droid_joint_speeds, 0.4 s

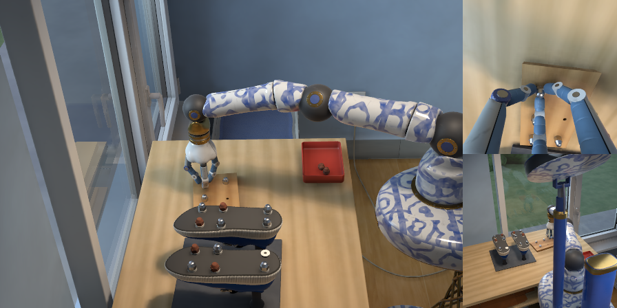R joints 25 81 45 29 -45 78 -167, 696 -166 31, 0 0 -100, -95 30 0, 15, tips 0 -15 147, 14 8 147, -14 8 147. Torso joints 589. Base. Camera 473 1354 1278, 7 -80 -60, -100 -5 -6

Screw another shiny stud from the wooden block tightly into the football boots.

[0.01, -0.05, 0.00, 0.02, 0.01, 0.03, 0.00, 1.00, 0.000, 0.026, -0.013, -0.030, -0.018, -0.019, 0.031, -0.018, -0.017, 0.000, 0.000, 0.000, 0.000]
